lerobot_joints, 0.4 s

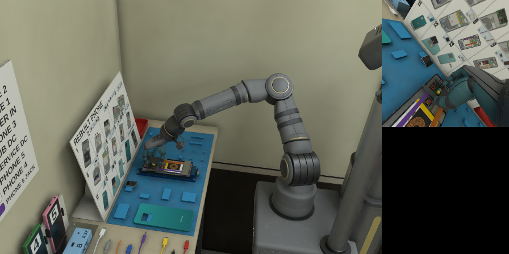R joints 73 49 82 107 110 -39 -150, 537 -49 46, 0 0 -100, 99 11 0, 20, tips 13 18 104, 13 63 106, 5 37 62. Torso joints 417. Base. Camera 265 979 928, 12 -81 -57, -99 -16 3
{"j1.pos": 72.9, "j2.pos": 49.3, "j3.pos": 82.4, "j4.pos": 107.4, "j5.pos": 109.9, "j6.pos": -39.4, "j7.pos": -150.1, "grip.pos": 24, "thumb_x.pos": 13.1, "thumb_y.pos": 18.0, "thumb_z.pos": 104.0, "index_x.pos": 12.5, "index_y.pos": 63.5, "index_z.pos": 106.4, "middle_x.pos": 5.3, "middle_y.pos": 37.0, "middle_z.pos": 62.0, "t1.pos": 416.9, "forward.pos": 0.0, "left.pos": 0.0, "turn_left.pos": 0.0}

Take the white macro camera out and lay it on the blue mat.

{"j1.pos": 73.1, "j2.pos": 49.2, "j3.pos": 83.9, "j4.pos": 106.2, "j5.pos": 111.3, "j6.pos": -41.1, "j7.pos": -151.3, "grip.pos": 25, "thumb_x.pos": 13.0, "thumb_y.pos": 18.0, "thumb_z.pos": 104.0, "index_x.pos": 12.2, "index_y.pos": 62.4, "index_z.pos": 105.1, "middle_x.pos": 5.3, "middle_y.pos": 36.6, "middle_z.pos": 61.6, "t1.pos": 416.9, "forward.pos": 0.0, "left.pos": 0.0, "turn_left.pos": 0.0}
